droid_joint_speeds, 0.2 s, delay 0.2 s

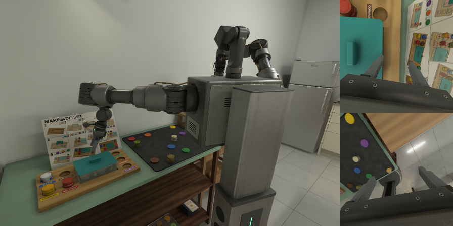R joints 133 25 -129 88 -74 39 145, 561 -279 1178, 0 0 -100, 0 -100 0, 110. L joints 91 63 -113 84 -80 -17 32, 452 631 887, -7 38 -92, 98 17 0, 66. Torso joints 764. Base. Camera -564 490 1402, 90 -31 -30, -31 -95 3

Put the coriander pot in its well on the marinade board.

[0.00, 0.00, 0.00, 0.00, 0.00, 0.00, 0.00, 0.00, 0.11, -0.30, -0.20, 0.55, 0.00, 0.11, 0.88, 0.40, 0.000, 0.000, 0.000, 0.00]
